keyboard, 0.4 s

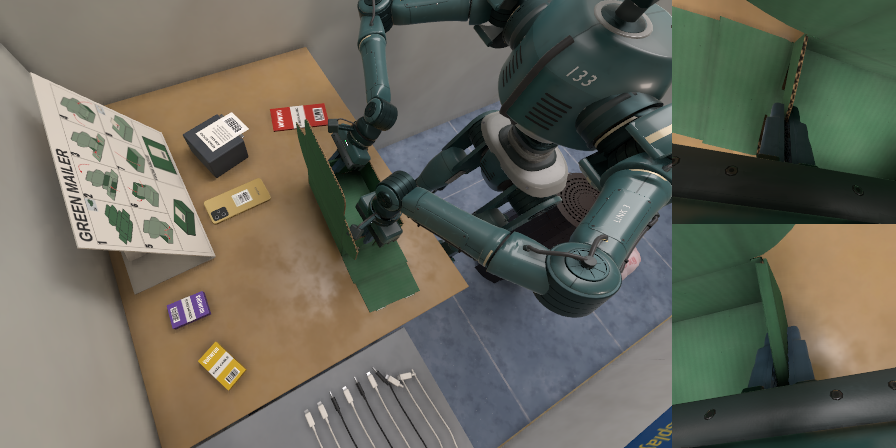R 33 731 484, -53 82 -22, -39 0 92, 9. L 127 718 288, -11 99 -6, -46 0 89, 3. Base. Camera 766, 7 91 41, 100 -7 0

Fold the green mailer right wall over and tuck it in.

R> f16 x2
